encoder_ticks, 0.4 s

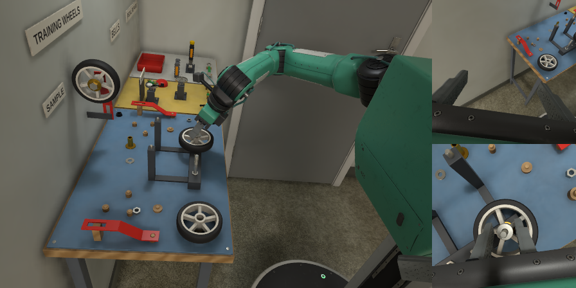R joints 58 63 -64 128 -129 93 83, 523 -323 909, 41 -17 -90, -40 -92 -1, 33. L joints 27 72 30 144 -79 90 16, 378 316 1208, 71 -39 -59, -59 -79 -18, 110. Torso joints 596. Base. Camera 552 392 1413, -11 -79 -61, -99 4 13
2709,2770,1324,3508,583,3104,2987,33,2352,2864,2391,3685,1144,3072,2230,110,596,0,0,2048

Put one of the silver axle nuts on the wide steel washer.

2735,2810,1362,3499,641,3111,2951,33,2352,2865,2390,3685,1144,3071,2231,110,596,0,0,2048
